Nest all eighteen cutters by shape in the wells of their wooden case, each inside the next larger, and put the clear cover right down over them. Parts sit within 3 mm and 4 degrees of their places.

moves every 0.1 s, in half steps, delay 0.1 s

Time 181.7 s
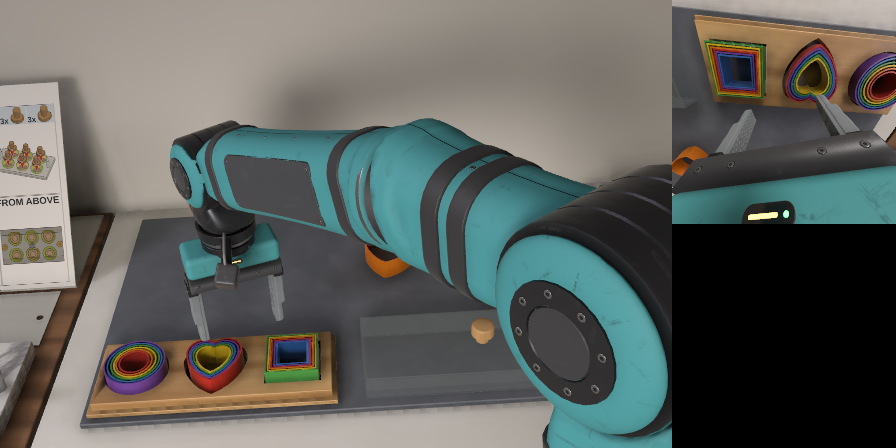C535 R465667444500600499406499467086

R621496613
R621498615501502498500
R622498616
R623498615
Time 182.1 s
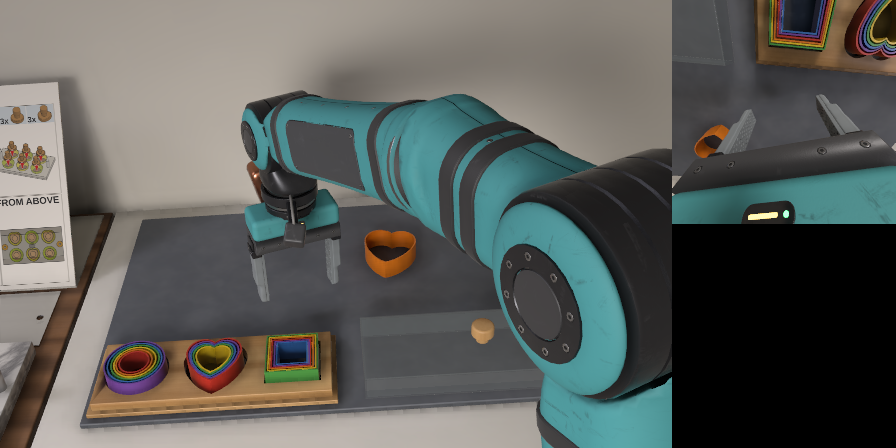C535 R483667462499600499406499467086

R623498615
R618500611
R609512601
R591518586
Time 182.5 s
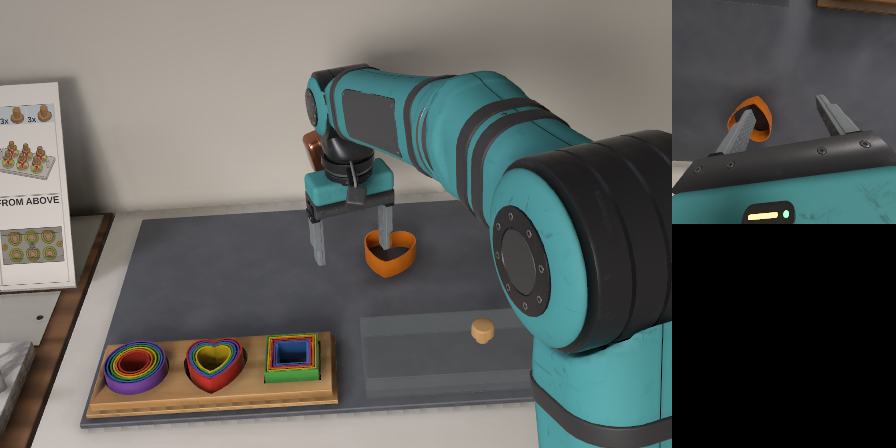C535 R501667479500600499405499468086

R561516557
hold
R514502509
R504498501
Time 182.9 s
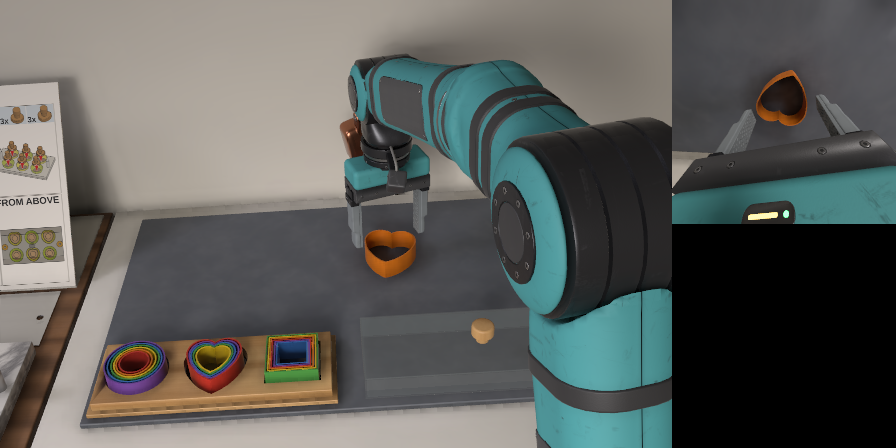C535 R510670488500600499405500468086

R502498501502502501500
R500498500
hold
R501498498500500500500
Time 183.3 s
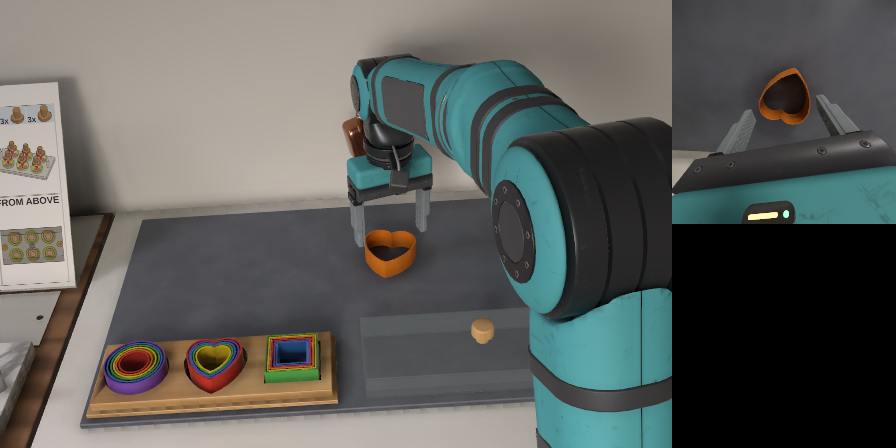C535 R511670489500600500405500468086

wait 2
R501508498
R499522497
R499530497500498500500
R499532497
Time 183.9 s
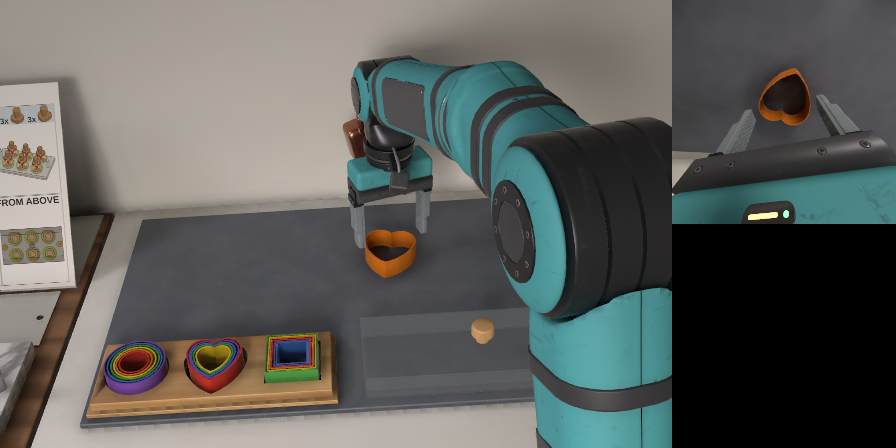C535 R511672489500600500405500468086

R501522498
hold
hold
hold
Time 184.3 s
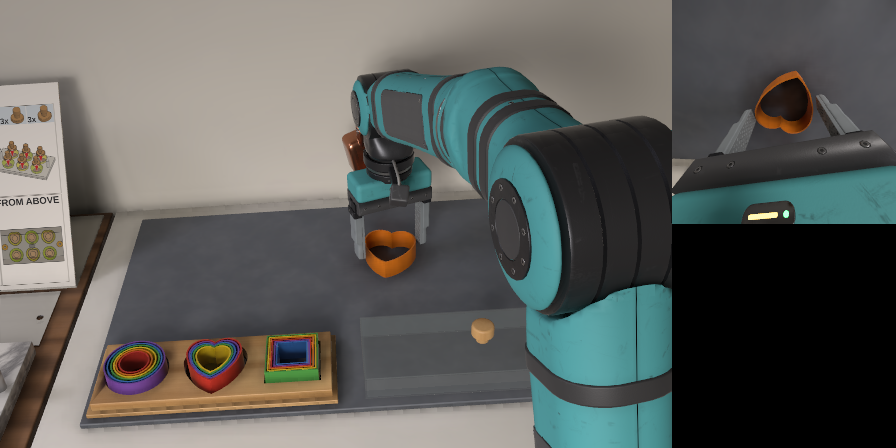C535 R510675489500600500405500467086

hold
hold
R500498500500500500480
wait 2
R501498498
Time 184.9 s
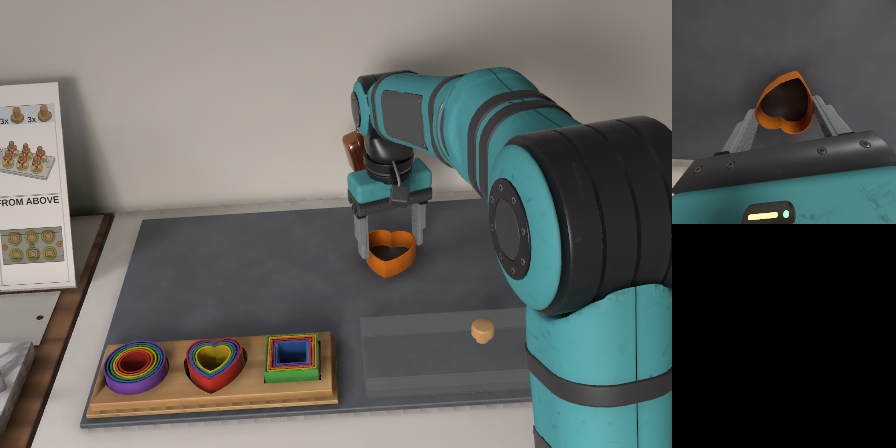C535 R510675489500600500405500467074

R501486498
R501452498
R496422494
R480418478500498500500
R458438456500496500500
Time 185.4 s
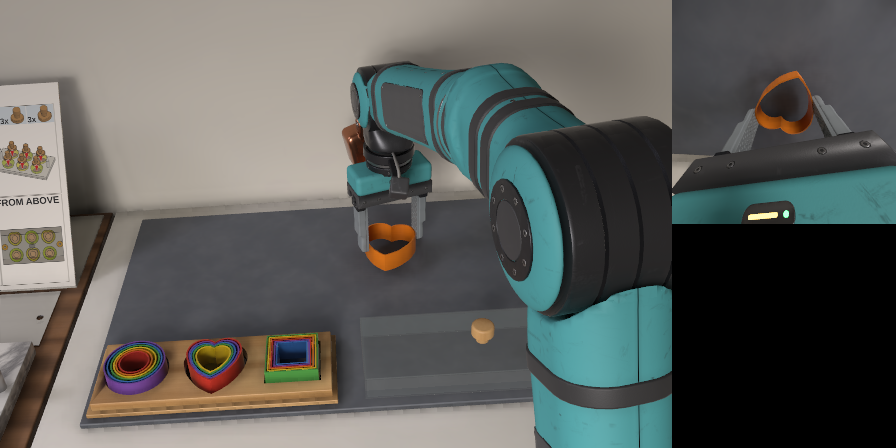C535 R510669489500600500405500467074

R428464426500492500500
R405482403500490500500
R388492386500488500500
R381496379500486500500
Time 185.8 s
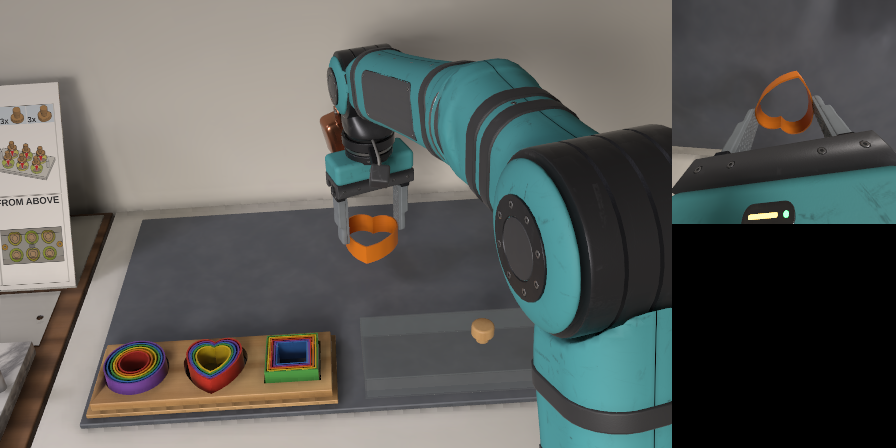C535 R499663478500600500407500464074

R379498378499486502500
R378498377499486502500
R378498377499488502500
R379498377499488502500
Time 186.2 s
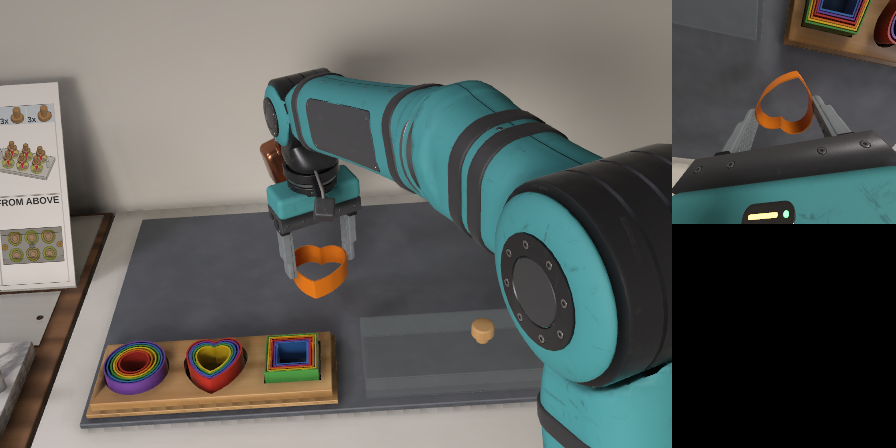C535 R481663460501600500410501457074

R379496378499488502500
R382500379499488502500
R391508390499488502500
R410514407499490502500
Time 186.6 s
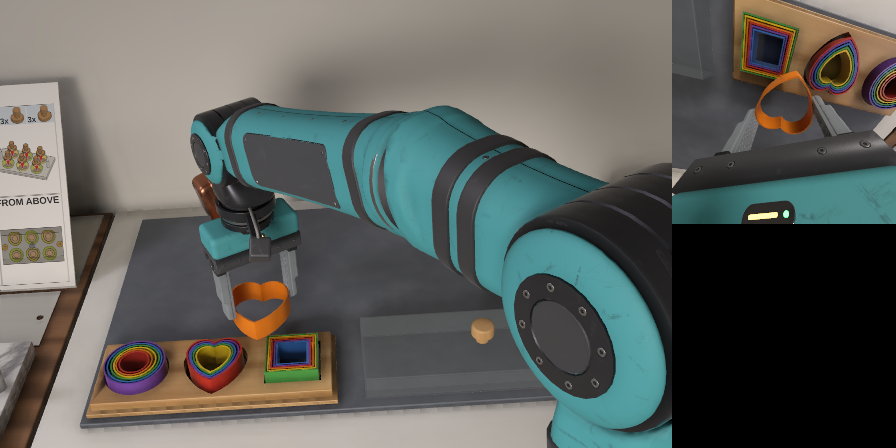C535 R462663441501600500413501451074

R441514438
hold
hold
hold
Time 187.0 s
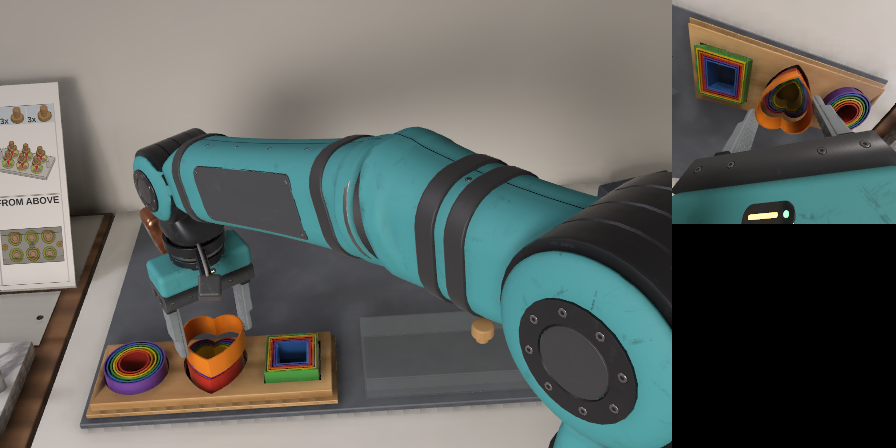C535 R453665432500600500415500448074

hold
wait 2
R503502499
R503504499
R503506499
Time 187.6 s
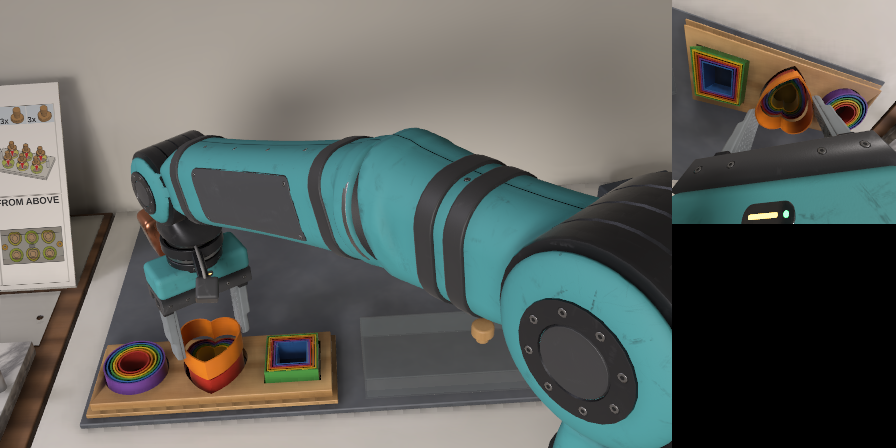C535 R452666432500600500415500448074

R503506499
hold
R501504498
R501504498
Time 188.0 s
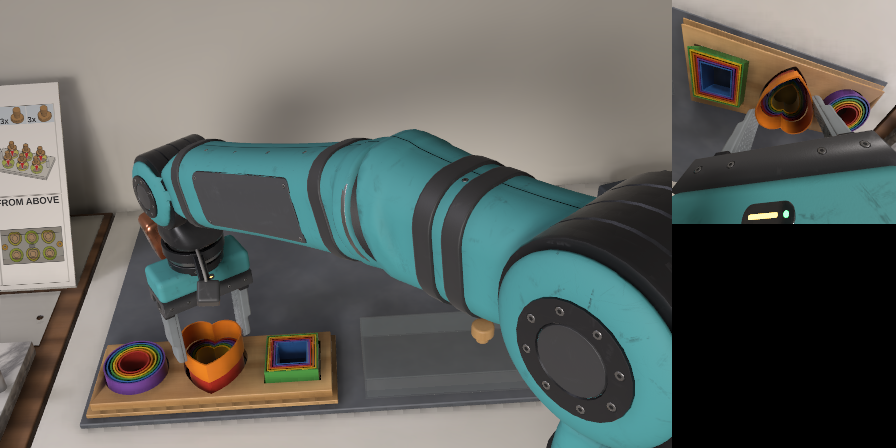C535 R452667432500600500415500448074

R501506498
R503508499
R503510499
R501512498
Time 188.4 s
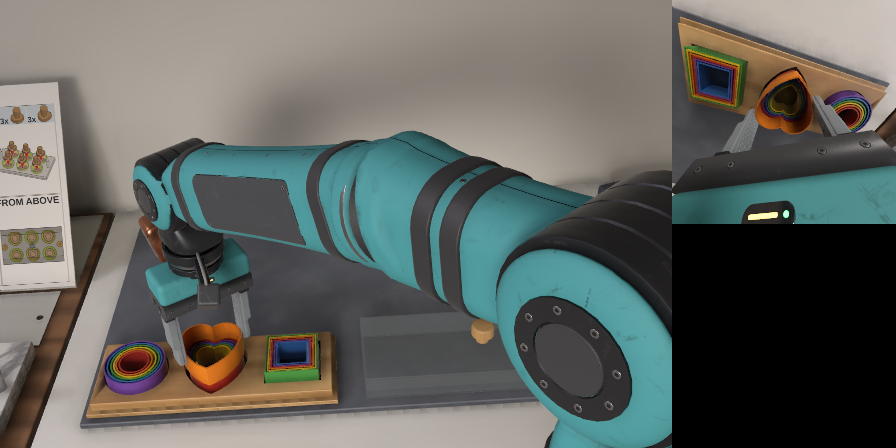C535 R452668432500600500415500448074

R501514498
R501514498
R501512498
R501512498
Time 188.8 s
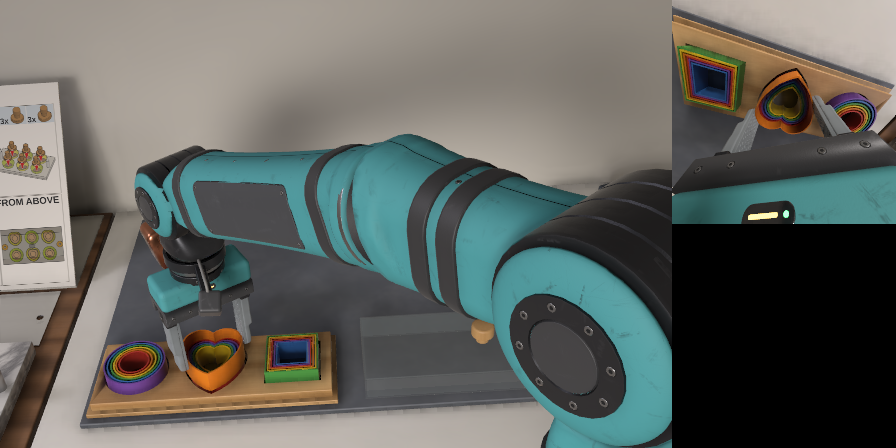C535 R452671432500600500415500448074

R501512498
R503512499
R503510499
hold
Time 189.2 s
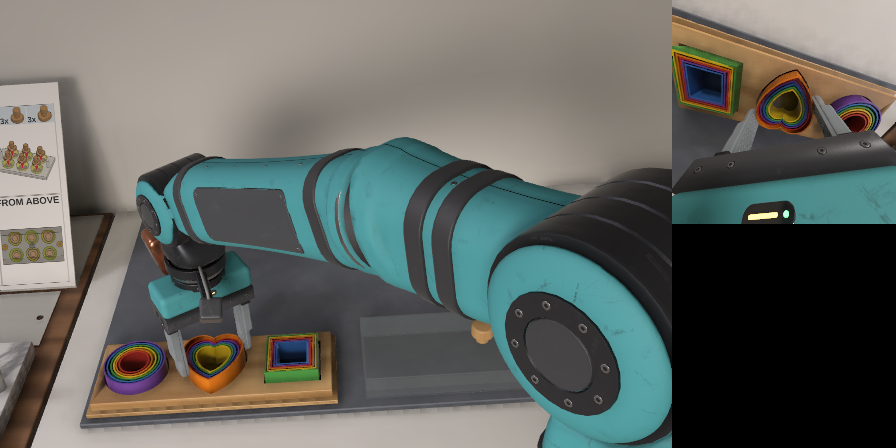C535 R452673432500600500415500448074

hold
hold
R501498498500500500510
R501498498500500500508
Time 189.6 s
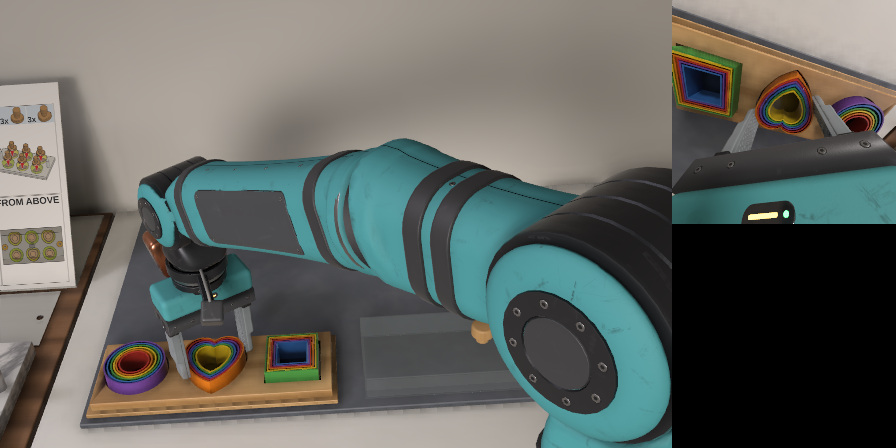C535 R452673432500600500415500448075

hold
hold
R504480498
R503444499
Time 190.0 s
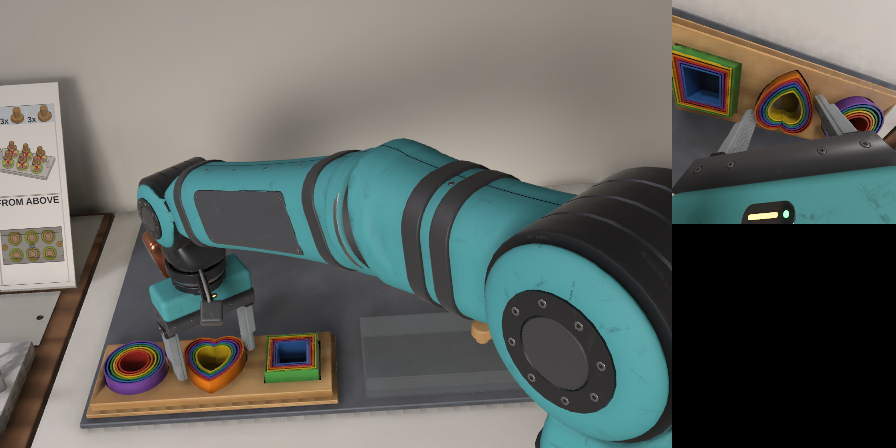C535 R452674432500600499415500448082

R517420499
R549422500
R592444500
R628470501
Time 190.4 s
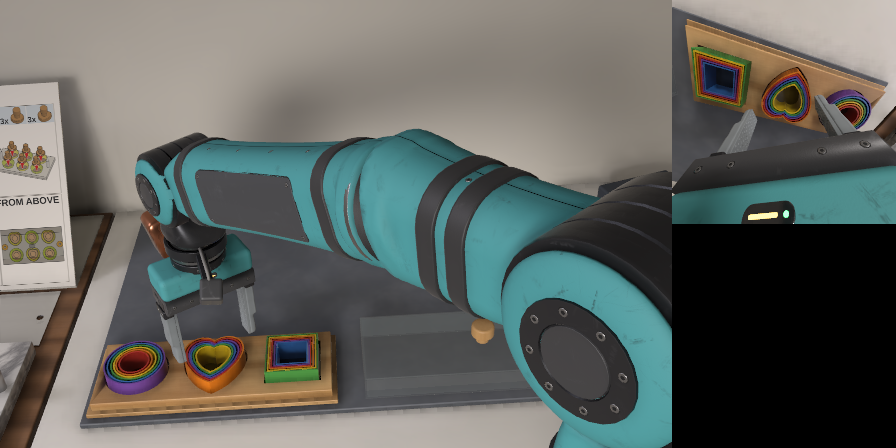C535 R456664432500600500415500448082

R653486502
R665494503
R670498501
R670498501
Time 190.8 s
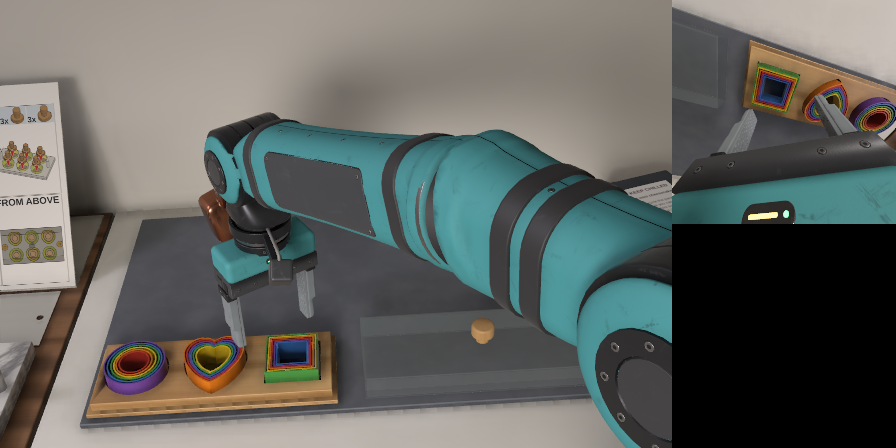C535 R478661432499600499415499448082

R670498501
R670498501
R672498502
R672498502
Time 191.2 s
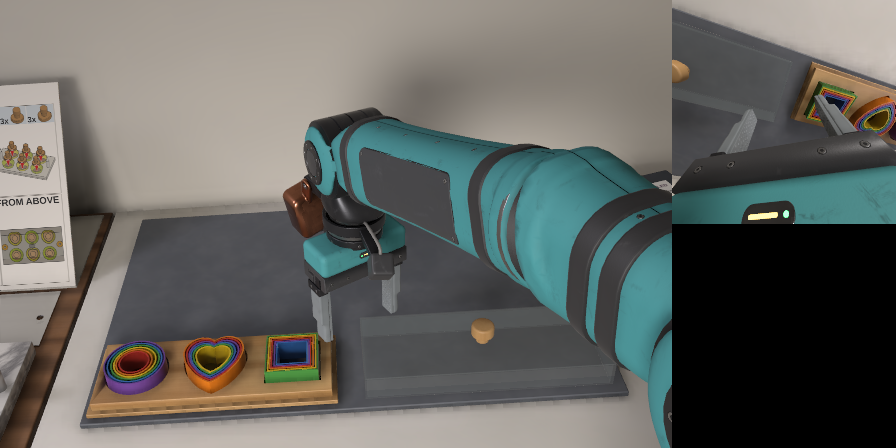C535 R504661433499600499415499448082

R665500502
R649504502
R619506500
R577504500
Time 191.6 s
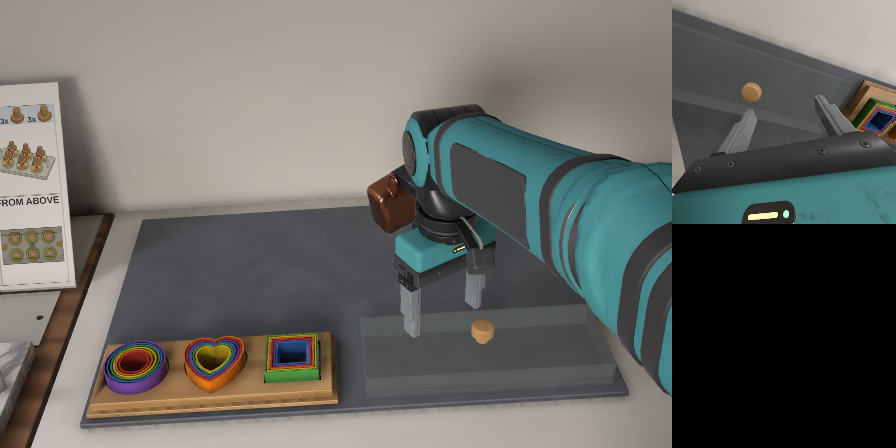C535 R528662433499600499415499448082

hold
hold
hold
hold
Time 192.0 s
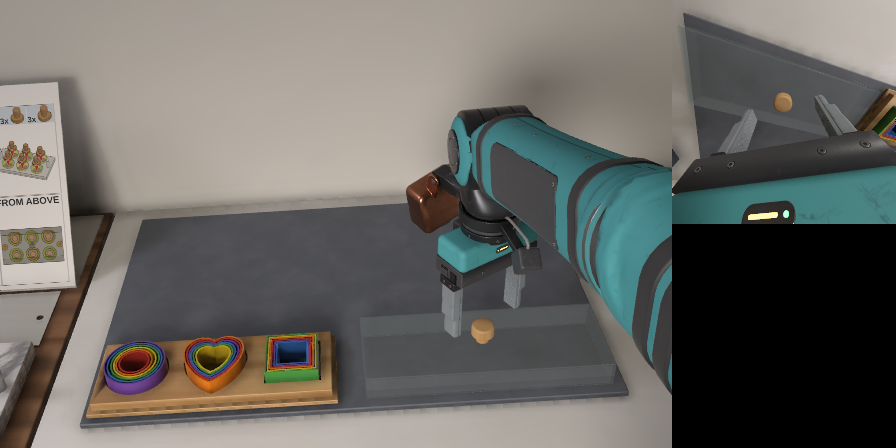C535 R536662433500600499415499448082

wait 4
R498500499
hold
hold
hold
R501514498502500501460
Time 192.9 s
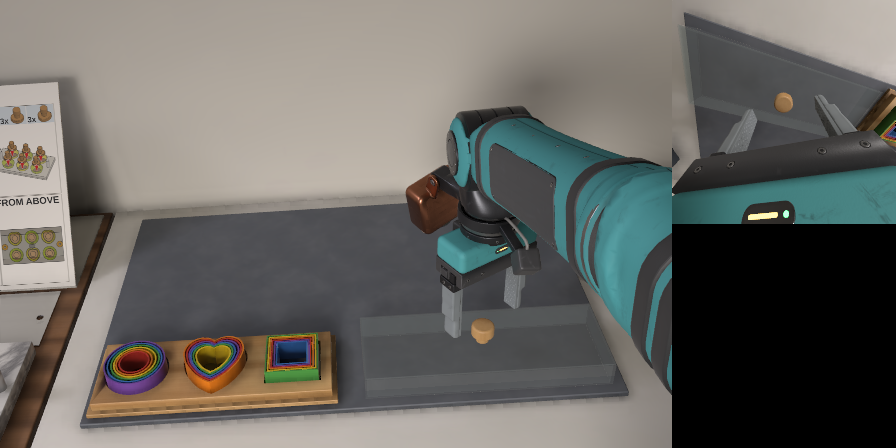C535 R535663433500600499415500448082

R501530498502500501460
R501540498502500501466
R501538498
R501524498
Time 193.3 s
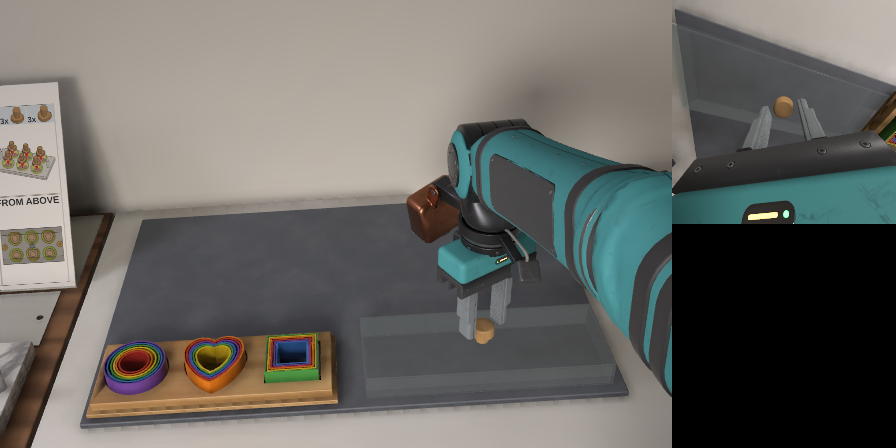C535 R535668434500600500415500448038

hold
hold
hold
hold
R499498497500500500479
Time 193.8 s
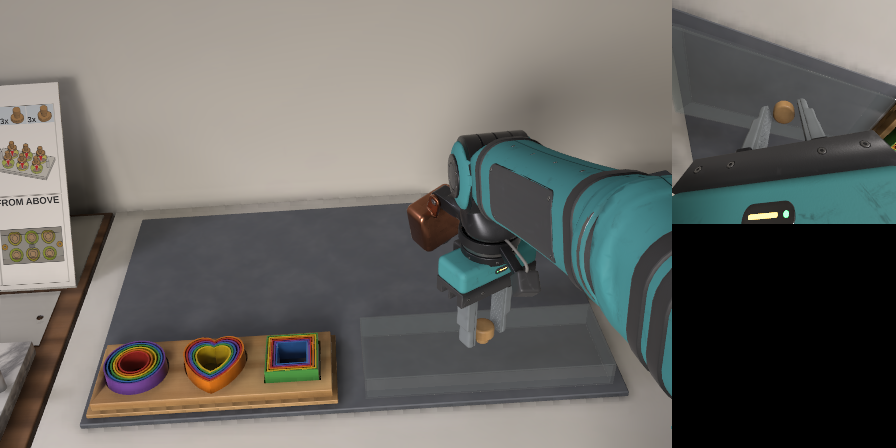C535 R536669433500600500415500448038

hold
hold
hold
R500478500
R500440500
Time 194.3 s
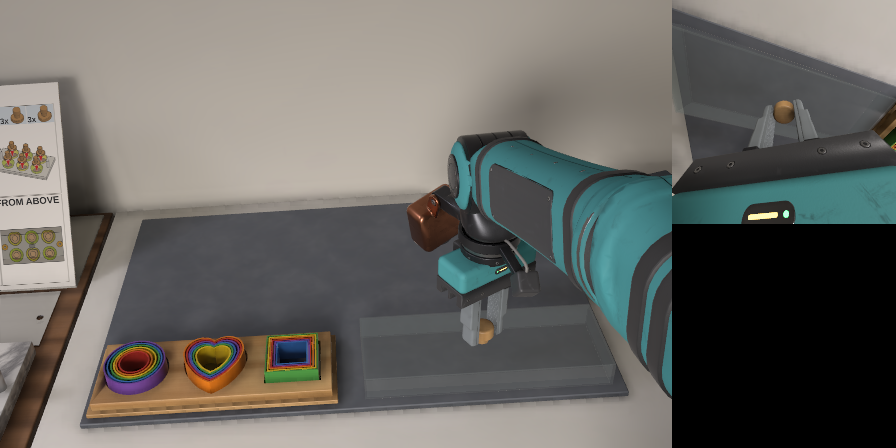C535 R536669433500600500415500448027

R482418499
R447422496
R405446494
R369472493
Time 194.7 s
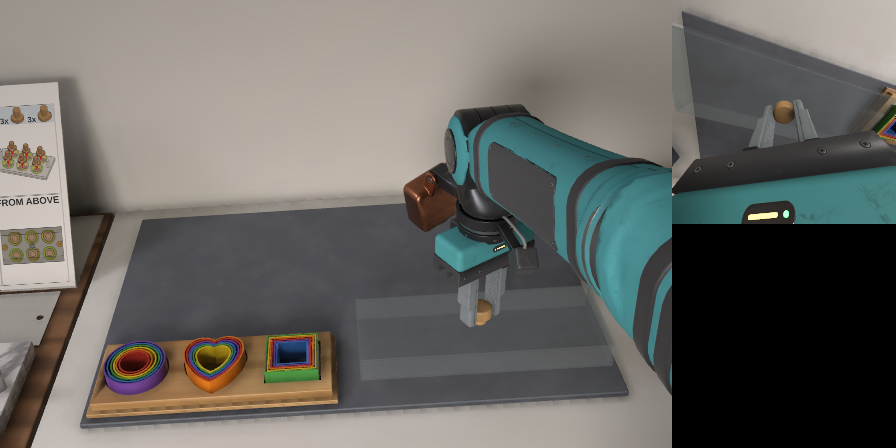C535 R532659433500600500415500448027

R347486494
R335494491
R329496492
R328498491
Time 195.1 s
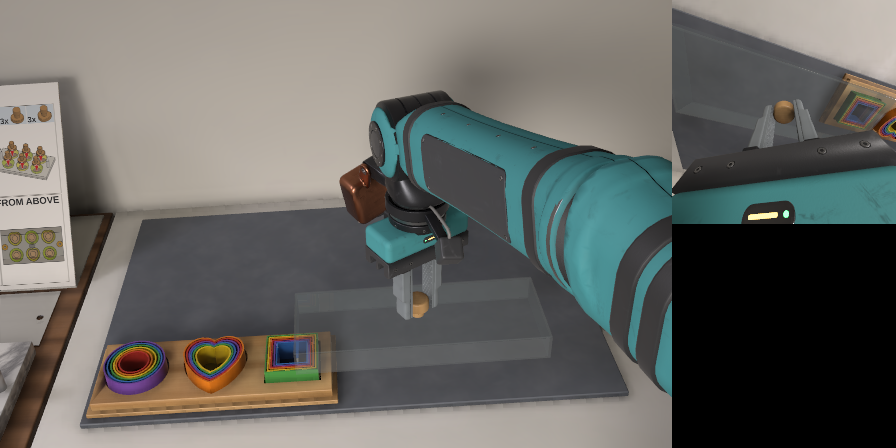C535 R509657433501600500415501448027

R328498491
R328498491
R329498489
R328498491
